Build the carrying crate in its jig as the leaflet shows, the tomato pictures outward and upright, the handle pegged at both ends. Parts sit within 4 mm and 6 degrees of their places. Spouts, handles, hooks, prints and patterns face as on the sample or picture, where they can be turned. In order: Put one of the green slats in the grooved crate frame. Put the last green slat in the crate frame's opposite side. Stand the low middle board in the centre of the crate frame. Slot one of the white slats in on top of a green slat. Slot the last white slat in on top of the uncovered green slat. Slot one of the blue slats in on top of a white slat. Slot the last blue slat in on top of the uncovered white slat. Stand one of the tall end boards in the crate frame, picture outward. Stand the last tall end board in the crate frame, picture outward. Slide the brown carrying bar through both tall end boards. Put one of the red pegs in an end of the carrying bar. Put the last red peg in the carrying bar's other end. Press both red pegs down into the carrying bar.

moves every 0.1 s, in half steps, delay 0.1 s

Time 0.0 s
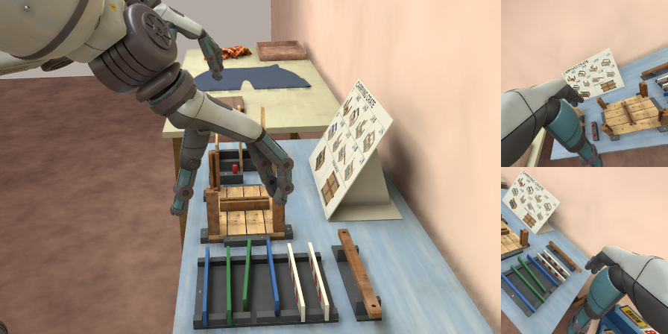C523 R490587436501600500595499530119t521486652i530630654m506630655e395473358 L460577577500600500405500470119t522514652i530370654m506370654e362570646

hold
R500502500
L500502500
Re508494498 Le493492500
Re514490497 Le490486501
R500500500e518486495 Le488482499
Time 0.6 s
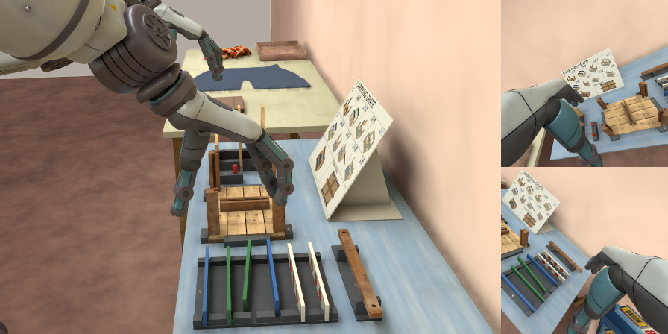C523 R490587436501600500595499530119t521486652i530630654m506630655e396473358 L460577577500600500405500470119t522514652i530370654m506370654e362570646

Re522490493 L500504500e487484498
Re521490490 Le486480500
Re525492488 L500504500e484478499
Re526492486 Le484476499
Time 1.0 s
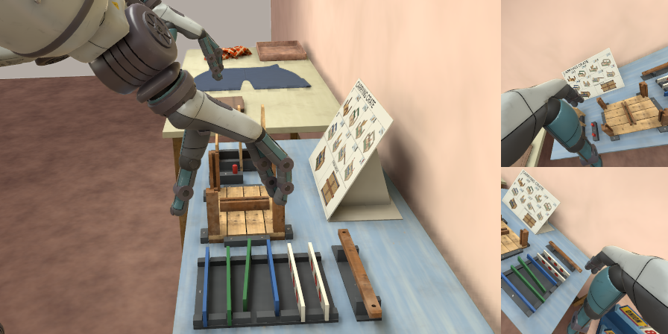C523 R490587436501600500595499530119t521486652i530630654m506630655e400470357 L460577577500600500405500470119t522514652i530370654m506370654e359566646

Re525492483 Le481472499
Re525496483 Le483472501
Re524496485 Le484474499
Re523496484 Le484474499
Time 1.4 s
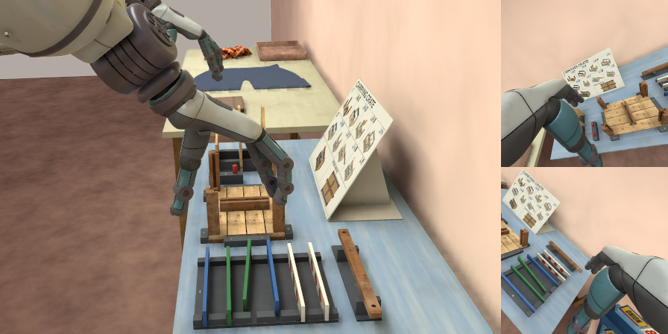C523 R490587436501600500595499530119t521486652i530630654m506630655e405468354 L460577577500600500405500470119t522514652i530370654m506370654e356560646

Re523496484 Le484472499
Re523498484 Le484470499
Re522498486 Le485472497
R500498500e518498488 L499498502e487474498
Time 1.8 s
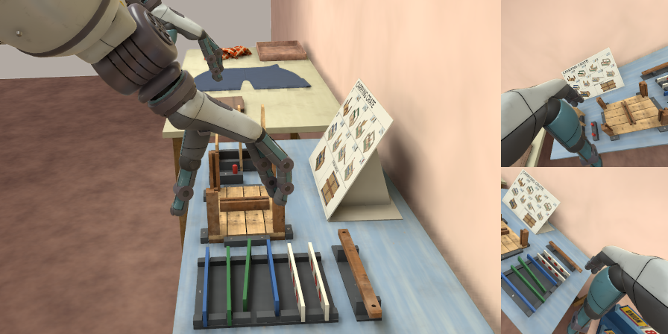C523 R490588436500600500595500530119t521486652i530630654m506630655e411467350 L460577577500600500405500470119t522514652i530370654m506370654e352553645

Re514498490 Le488478499
Re512496493 Le491480499
R500498500e509496494 Le494484498
Re506498494 L500498500
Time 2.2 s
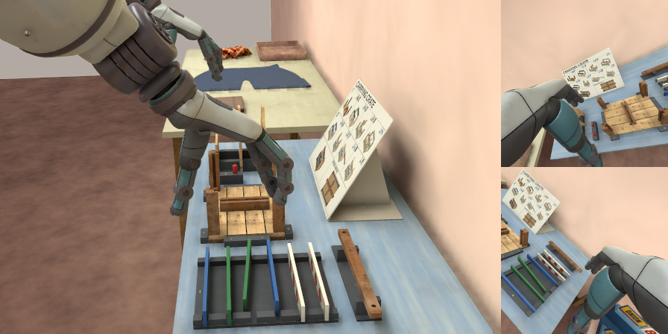C523 R490587436500600500595500530119t521486652i530630654m506630655e413467349 L460577577500600500405500470119t522514652i530370654m506370654e350549645

hold
hold
hold
hold
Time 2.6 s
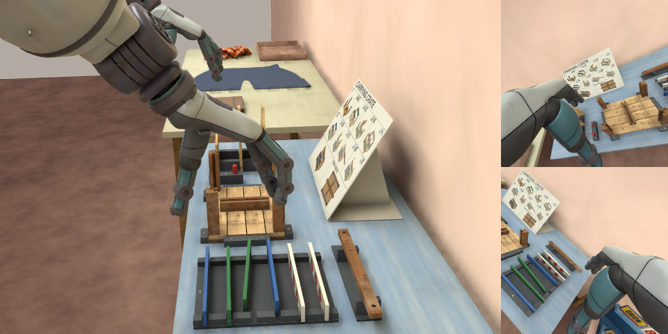C523 R490587436501600500595500530119t521486652i530630654m506630655e414467348 L460577577500600500405500470119t522514652i530370654m506370654e350548645

hold
hold
B506498500
B519495500
B534491500
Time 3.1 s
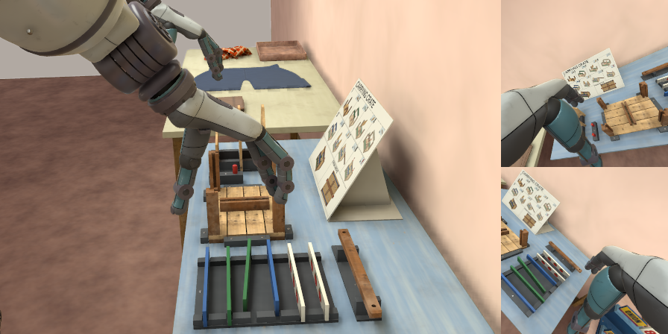C523 R490587436501600500595499530119t521486652i530630654m506630655e415467348 L460576577501600500405501470119t522514652i530370654m506370654e350548645

B543489500
B542489501
B530492501
hold
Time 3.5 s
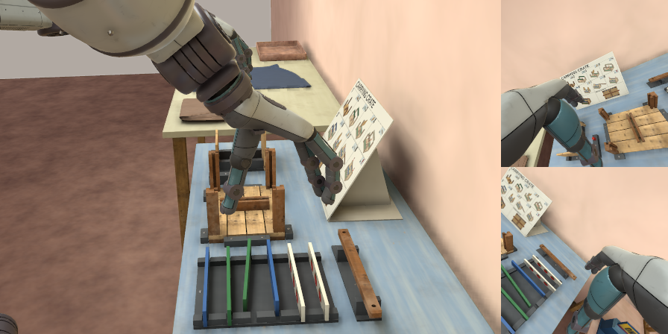C523 R511589437500600500595500530119t521486652i530630654m506630655e434467349 L481578579499600499405499470119t522514652i530370654m506370654e369548646

hold
hold
hold
hold
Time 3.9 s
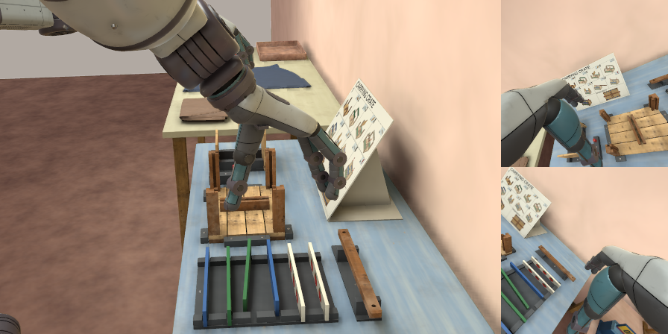C523 R508586437501600500595499530119t521486652i530630654m506630655e434466350 L478576578501600500405501470119t522514652i530370654m506370654e369548646

hold
hold
hold
hold
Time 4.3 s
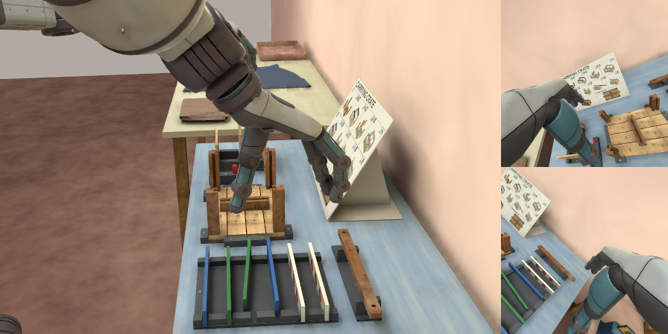C523 R510588437500600500595500530119t521486652i530630654m506630655e434467349 L479577578500600500405500470119t522514652i530370654m506370654e369548646

hold
hold
hold
R499500497
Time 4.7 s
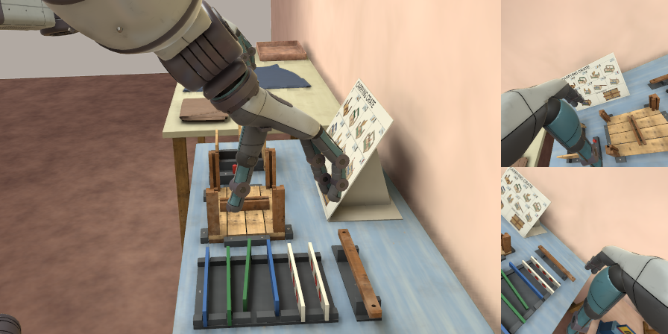C523 R510587437501600500595500530119t521486652i530630654m506630655e434467349 L479577578500600500405500470119t522514652i530370654m506370654e369548646

R500498493500502500500
R502498487501504498500
R505498482499506497500e487514480
R505498477499506497500e485518476
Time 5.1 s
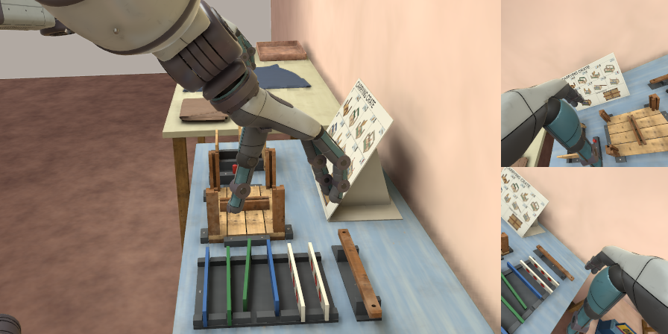C523 R510587435501600500596499529119t521486652i530630654m506630655e433467348 L479577579500600499405500470119t522514652i530370654m506370654e369548646

R503498473499506497500e482520473
R503498471501508498500e478524471
R502500468501510498500e476530467
R504502464499510497500e476534465
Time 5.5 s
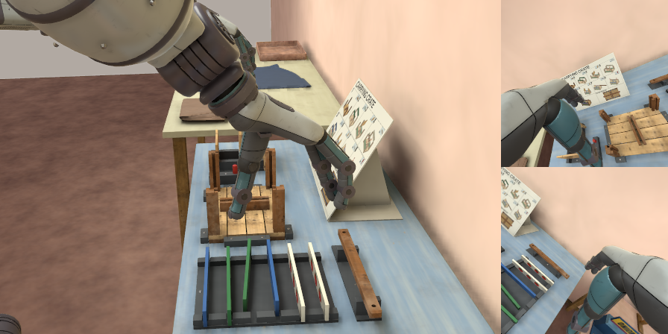C523 R511587429503600500597497523119t521486652i530630654m506630655e428473341 L479577578500600499405500470119t522514652i530370654m506370654e369548646

R503504463499510497500e473538461
R503506463501512498500e473544461
R500508464501512498500e473550461
R499510466501512498500e473556461
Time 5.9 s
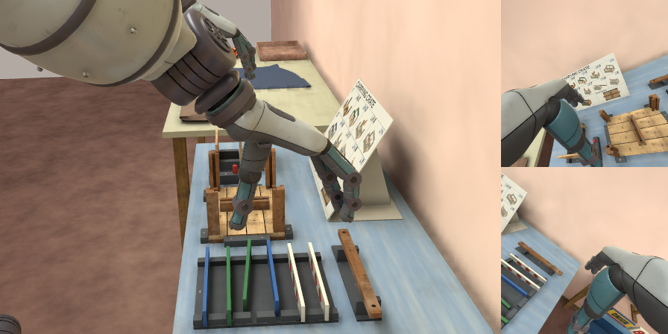C523 R511588421504600501599496515119t521486652i530630654m506630655e422482333 L479577578500600499405500470119t522514652i530370654m506370654e369548646

R497514469501512498500e472562460
R496518473503512499500e476570465
R496520478503512499500e477576466
R494522484503510499500e479580470
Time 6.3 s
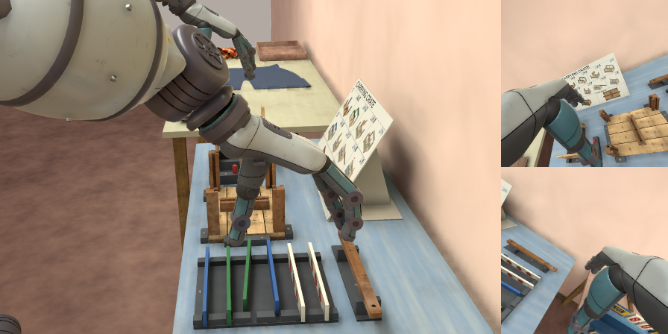C523 R510591416505600503600495507119t521486652i530630654m506630655e418493327 L479577578500600499405500470119t522514652i530370654m506370654e369548646

R492526490502510501500e484586473
R491528499503508502500e491592482
R493528507505508503500e492594483
R492530516505506503500e500600493
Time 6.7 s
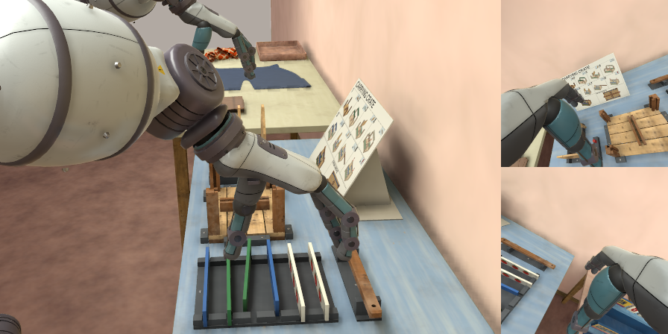C523 R509596415504600505600496500119t521486652i530630654m506630655e414510322 L479577578500600499405500470119t522514652i530370654m506370654e369548646

R492528526503504502500
R490532537505502503500e509606504
R492526545505502503500e517604514
R493526553e526606522
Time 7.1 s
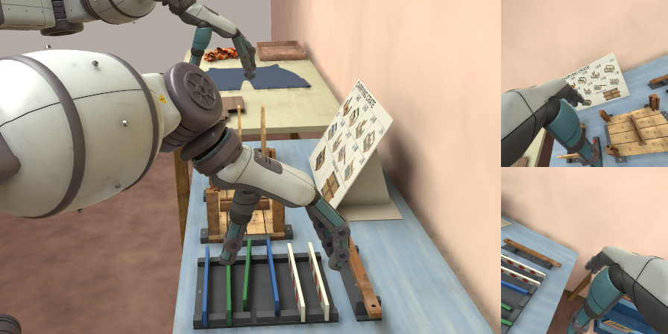C523 R507602421502600509600498497119t521486652i530630654m506630655e415530321 L479577578500600500405500470119t522514652i530370654m506370654e369548646

R494520563503498502500e532598528
R492520569504496505500e536594533
R494512575502494504500e541586539
R492508581503494502500e546584550
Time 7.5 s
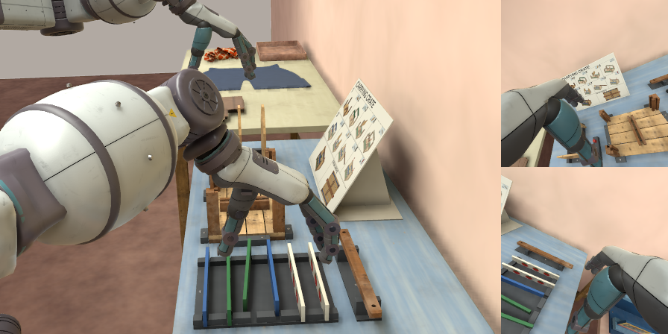C523 R505607436499599511600501499119t521486652i530630654m506630655e423555328 L479577578500600500405500470119t522514652i530370654m506370654e369548646

R492504581502494501500e547578553
R490506577499496502500e549574556
R490504573497500501500e550566559
R490502573497502501500e552560566
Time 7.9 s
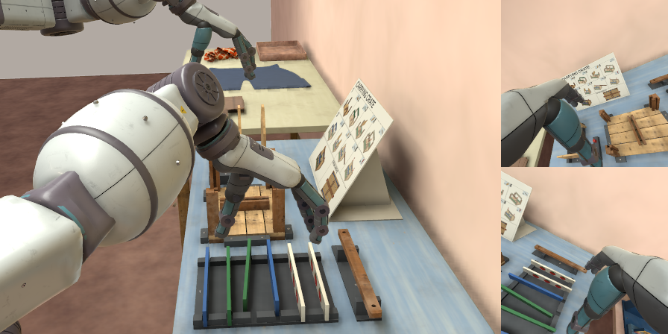C523 R503608451498599511600502502119t521486652i530630654m506630655e431567336 L479577578500600500405500470119t522514652i530370654m506370654e369548646

R491496571497502501500e553552569
R490494570496502499500e552546570
R488490569496502499500e551540572
R486488568496500499500e549534571
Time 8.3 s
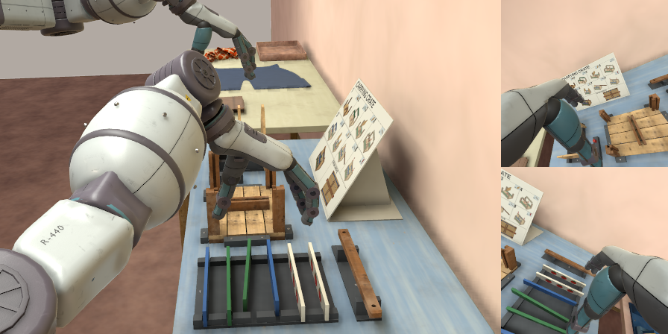C523 R501607467498600509600502500119t521486652i530630654m506630655e444580354 L479577578500600500405500470119t522514652i530370654m506370654e369548646

R485484562494500498500e547528570
R486482558495502497500e544524568
R485482555495502497500e540520567
R486482551495502497500e537516563
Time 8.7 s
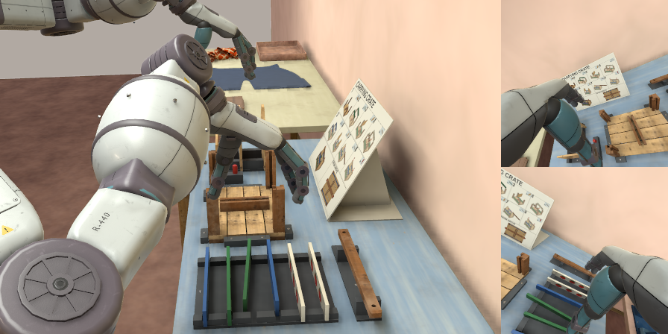C523 R498603479500600505600500499119t521486652i530630654m506630655e453585368 L479577578500600500405500470119t522514652i530370654m506370654e369548646

R486480546495502497500e535510559
R486482543495502497500e533508555
R486482539496502495500e528506552
R488482533498502496500e525504545
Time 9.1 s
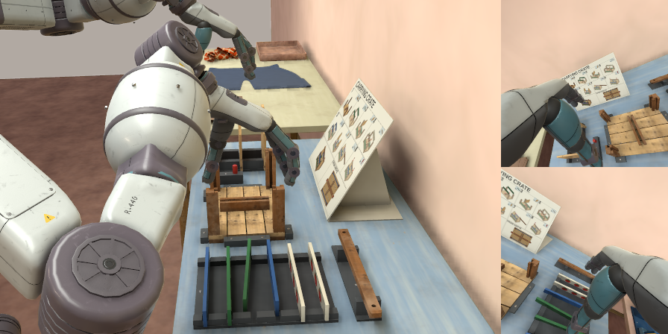C523 R495599488503600502600497498119t521486652i530630654m506630655e459587380 L479577578500600500405500470119t522514652i530370654m506370654e369548646

R488484528497502498500e521502540
R489486524497502498500e519500537
R491488521
R493492514499500497500
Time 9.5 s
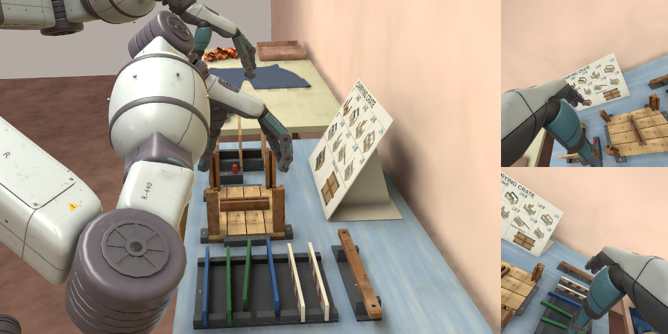C523 R493596493505600500600495496119t521486652i530630654m506630655e463587387 L479577578500600500405500470119t522514652i530370654m506370654e369548646

R497492512499500497500
hold
R499498502
hold
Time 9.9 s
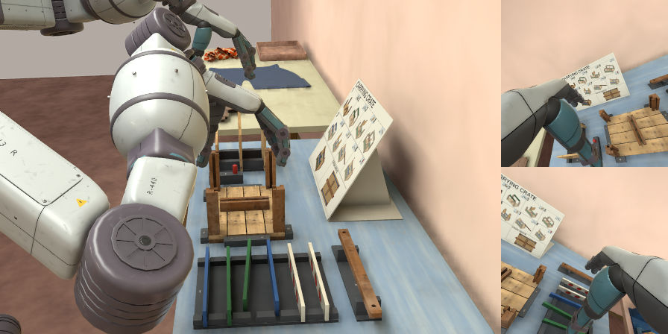C523 R493595495506600500600494496119t521486652i530630654m506630655e464587390 L479577578500600500405500470119t522514652i530370654m506370654e369548646

R500500500
hold
R500502500t500501500i500499500m500499500 Lt500499500i500501500m500501500
R500514500t500504501i500496501m500495500 L498508513500502500500t500496501i500504501m500505500
R500528500497502501500t500507501i500493501m500492500 L495518530501504498500t500493501i500507501m500508500
R500542500t500510501i500491501m500490500 L488532554501508496500t500490501i500509501m500510500
R500546500t500511500i500489500m500489500 L485542574502510494500t500489500i500511500m500511500
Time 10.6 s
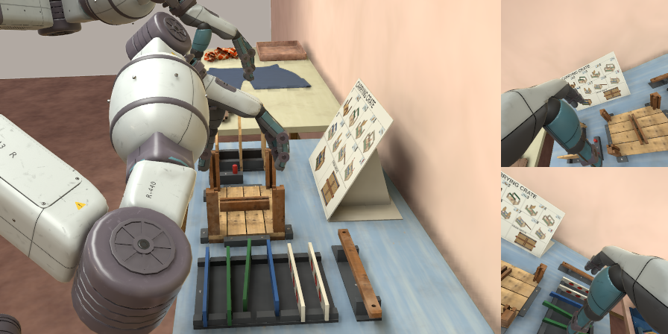C523 R493599495506600499600494496112t522492653i530624655m506624654e463589389 L479579582501600500404501472112t522508653i530376655m506376654e362548648

R498548499t500511500i500489500m500489500e485512483 L481552590502512494500t499489500i500511500m500511500
R501548498t500511500i500490500m500489500e485510483 L479556597501512491500t499489500i500510500m500511500
R501548498t500511500i500490500m500489500e484512485 L480558599501514491500t500489500i500510500m500511500
R500548500t500511500i500489500m500489500e482514488 L481558600501514491500t500489500i500511500m500511500
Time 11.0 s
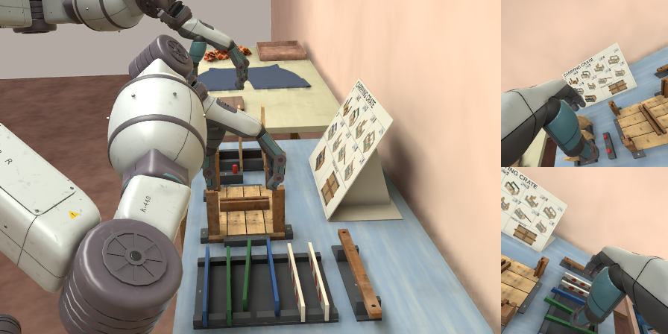C523 R493609494506600499600494496085t522505653i530610655m506611654e459592386 L475590600506600501402506480085t521495653i530390655m506389654e342546651

R501548498t500511500i500489500m500489500e483514489 L481560600500514493500t500489500i500511500m500511500
R501548498t500511500i500490500m500489500e483514489 L479560601500514493500t500489500i500510500m500511500
R501550498t500510500i500490500m500488500e483514489 L480556595501514491500t500490500i500510500m500512500
R501548498t500509500i500489500m500488500e482512491 L483550587501512491500t500491500i500511500m500512500
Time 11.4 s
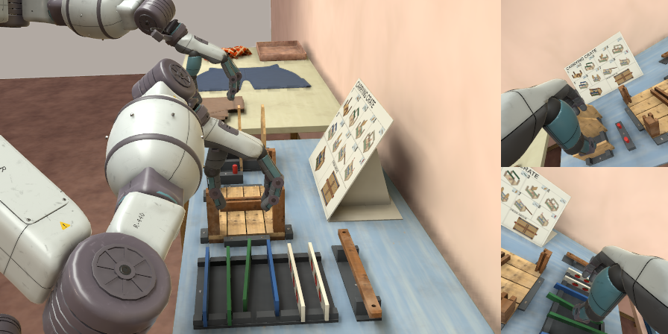C523 R493618494506600499600494495062t522517653i530599655m506599655e457594384 L472601618510599501401510489062t521483653i530401655m506401655e331542651

R501548498t500509500i500488500m500488500e484514492 L487548563502508494500t500491500i500512500m500512500
R501550498t500509500i500488500m500489500e484514492 L492544538t500491500i500512500m500511500
R501550498t500509500i500489500m500489500e484514492 L497544515t500491500i500506500m500505500
R503546499t500510500i500494500m500495500e486512493 L499546504500500500500t500491500i500506500m500505500
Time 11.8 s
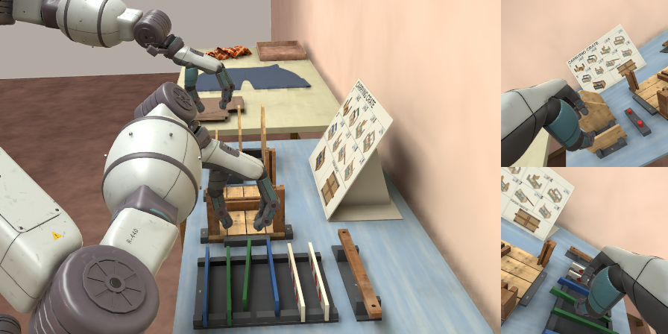C523 R493628494506600498600494496037t522528653i530585655m506584655e453597383 L469611632514599501401514496036t521472653i530415655m506416655e324540651

R500544500t500510500i500494500m500495500e486512496 L500548500t501496499i500505499m500503499
R500536500t500503499i500495499m500498499e489510495 L500548500t500501500i500502500m500501500
R500522500t500499500i500498500m500499500e492504497 L500542500t500499500i500501500m500501500
Rt500501500i500499500m500498500 L500538500t500497500i500502500m500501500
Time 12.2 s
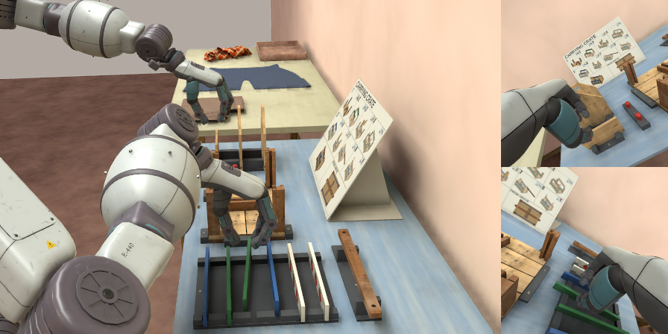C523 R493637494506600499600494496018t522538653i530576655m506577655e451599381 L469620633514599500401514496024t522466653i530422654m506420654e326543651

R500500500t500503500i500498500m500499500 L500522500t501486497i500509498m500504499
Rt501514496i500490497m500496498 L498512499t500499500i500499500m499500500
Rt500501500i500500499m500499500 Lt500501500i500497500m500499500
R500500500t500502500i500500499m500499500 Lt499505502
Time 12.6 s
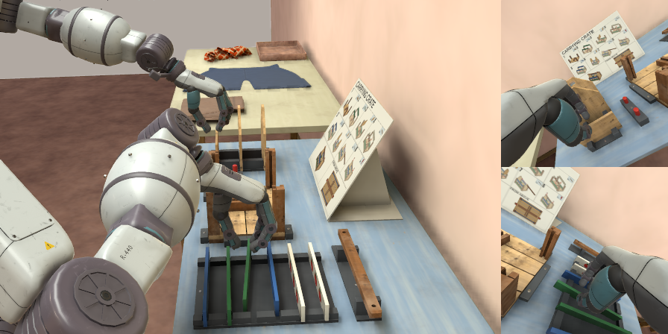C523 R493638494506600499600494496013t522541652i530573654m506575654e450599381 L469625633514599500401514496013t522458652i530426654m506423654e327545650

Rt500505499i500498499m500498500
Rt500498501i500503501m500501500
hold
Rt499495502m500502501
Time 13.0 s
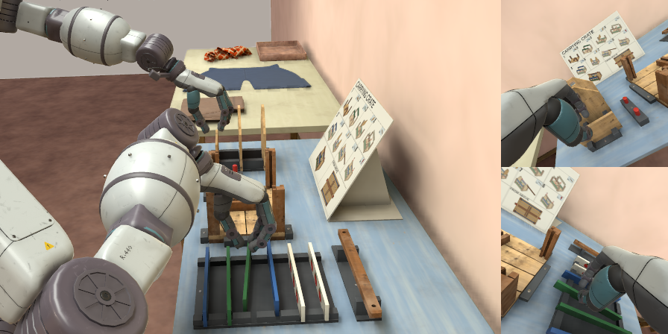C523 R493638494506600499600494496006t522546651i530570653m506573654e450599381 L469625633514599501401514496022t521463654i530421654m506421654e327545650

hold
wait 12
R502512504
R504526508
R503534507
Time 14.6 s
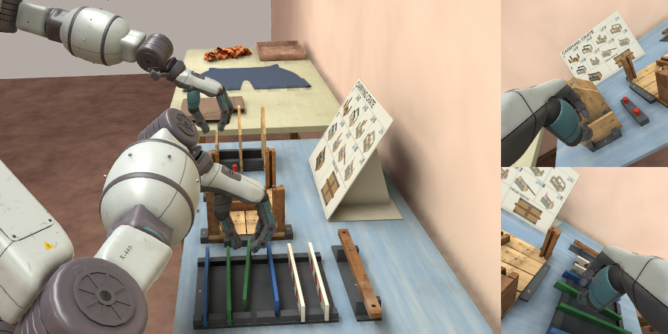C523 R494639494506600499600494496014t521541653i530575654m506576655e450600381 L469625633514599501401514496022t521463654i530421654m506421654e327545650

R503532502501498498500
R501530498
R499526497
R498518499
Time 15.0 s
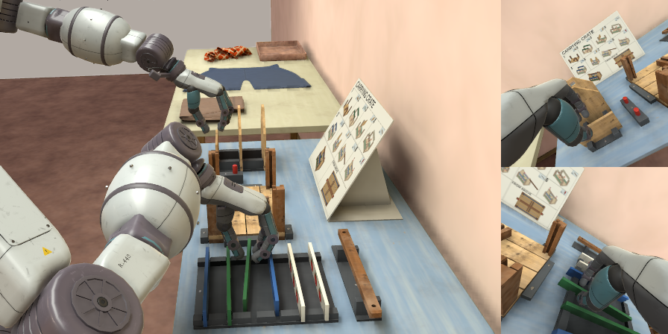C523 R494645495507600499600493497014t521541653i530575654m506576655e448602382 L469625633514599501401514496022t521463654i530421654m506421654e327545650

hold
R502500501
hold
hold
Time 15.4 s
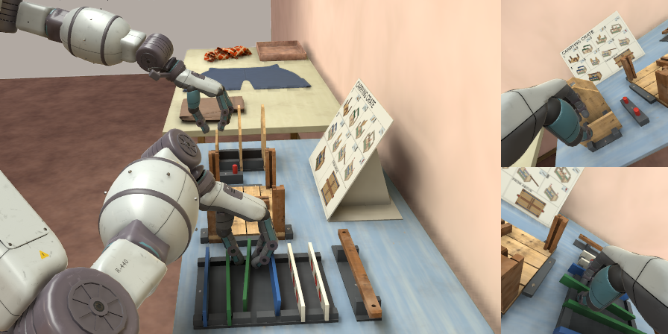C523 R494648495507600499600493497014t521541653i530575654m506576655e447603381 L469625633514599501401514496022t521463654i530421654m506421654e327545650

hold
Rt500505500i500497500m500496500
Rt500506500i500496500m500495500
Rt500506500i500496500m500495500
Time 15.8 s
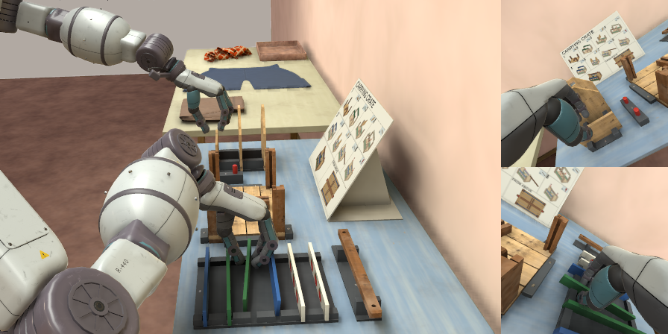C523 R494648495507600499600493497011t521543654i530575655m506574655e447603381 L469625633514599501401514496022t521463654i530421654m506421654e327545650

Rt500506500i500495500m500494500
Rt500501500i500495500m500499500
Ri500495500
Rt500505498i500498499m500497498
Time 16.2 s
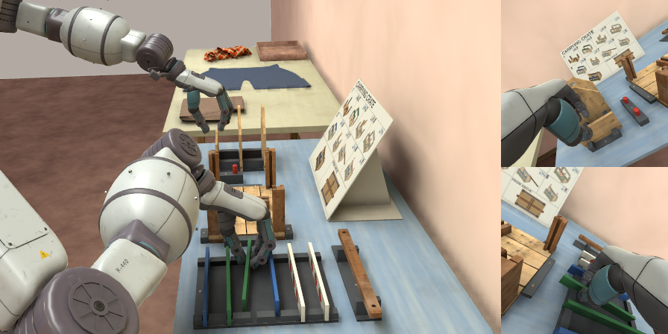C523 R494647495507600499600493497004t521546654i529571655m506570655e447603381 L469625633514599501401514496022t521463654i530421654m506421654e327545650

Rt501512496i500495497m500495498
Rt502518494i500491496m500493497
Rt502519494i500489496m500493497
Rt501515495i500491497
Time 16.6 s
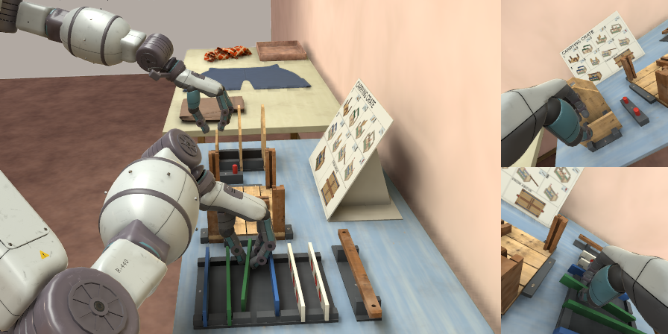C523 R494648495507600499600493497002t521548653i530570654m506570655e447603381 L469625633514599501401514496022t521463654i530421654m506421654e327545650

Rt501512496i500492497m501494498
hold
Rt501513496
Rt501515495i500491497
R499490502t502518494i500490496m500493497e509494501
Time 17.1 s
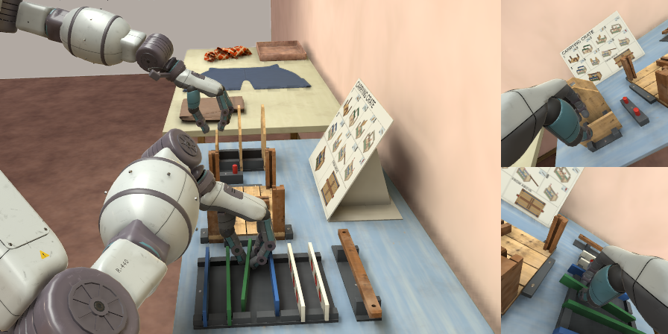C523 R494648495507600499600493497002t521548653i530570654m506570655e447603381 L469625633514599501401514496022t521463654i530421654m506421654e327545650

R499474502e513488502
R499456504
R498448506t501512496i499493498m500495498
R494442520
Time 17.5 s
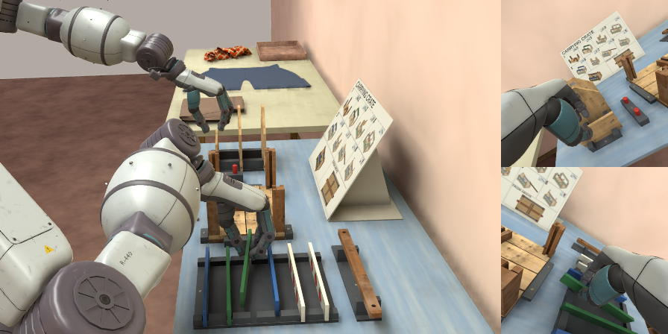C523 R494641495507600499600493496001t522548653i530570654m506570655e449601382 L469625633514599501401514496022t521463654i530421654m506421654e326545650

R488436543e530496549
R482428563499498502500t501513496i500491497m500494497e539498571
R479422575e543498586
R476426583499496502500t501512496i500492497e540500599
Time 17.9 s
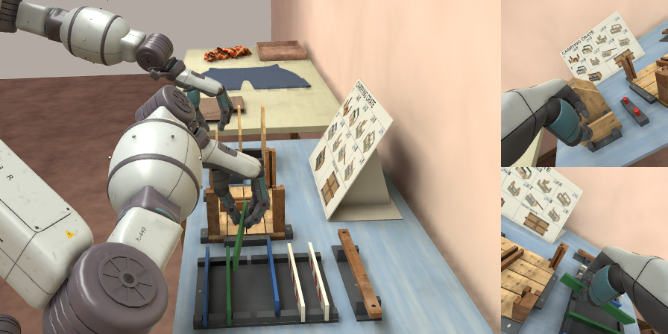C523 R491628505506600499600493497002t522548653i530570655m505570655e455600390 L469625633514599501401514496022t521463654i530421654m506421654e327545650

R474434590500496500500t501513496i500492497e537500606
R472450597500496500500m501495498e530502614
R469470604e521504617
R468484610500496500500e514502617
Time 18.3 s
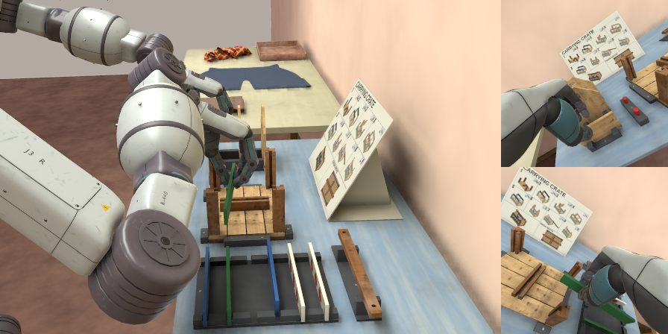C523 R485615526506600500600494500002t522548653i530570655m506570655e463600418 L469625633514599501401514496022t521463654i530421654m506421654e327545650

R466490612i499492497e520486611
R468490610502494501500t501515495i499491497m500494497e524472605
R469488612502494501500t501517494i499490496m500493497e521468603
R469490604502494501500i500489496e522456594
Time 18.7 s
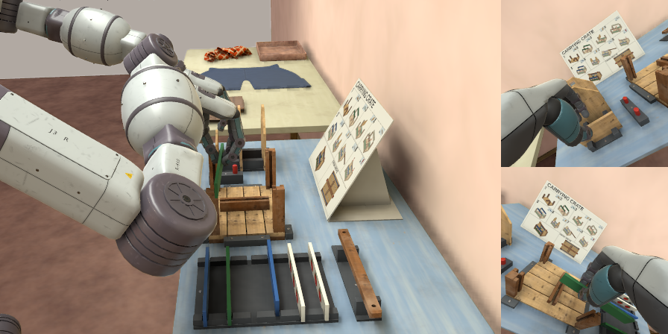C523 R479613546506600500600494503001t522548653i530570655m506569655e466598435 L469625633514599501401514496022t521463654i530421654m506421654e327545650

R471492594e527442583
R481500569t501517494e529440558 L500500500
R488516540e523454530
R494518516e514470507
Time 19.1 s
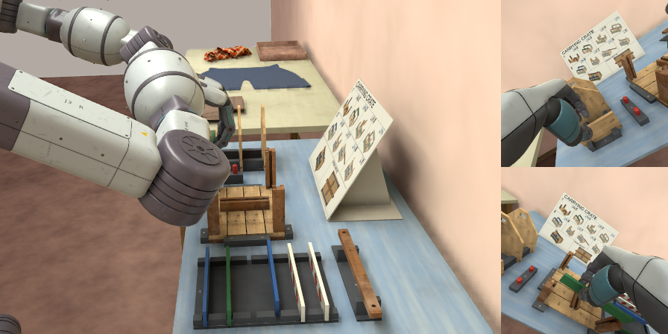C523 R474613564506600500600494504001t521548653i530570654m505569655e471587453 L469625633514599501401514496022t521463654i530421654m506421654e327545650

R499510504e507488497
Re502498497
Rt500512496i499493497m501495497
hold
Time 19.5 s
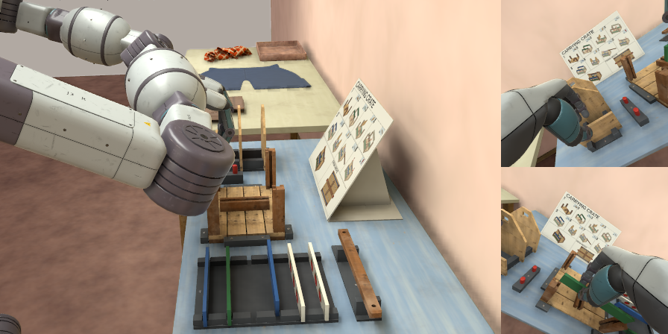C523 R474615565506600501600494504001t521548653i530570654m505569655e473583454 L469625632514599501401514496022t521463654i530421654m506421654e327545650

Rt502512496i499494498m501495498
hold
Ri500493498
hold
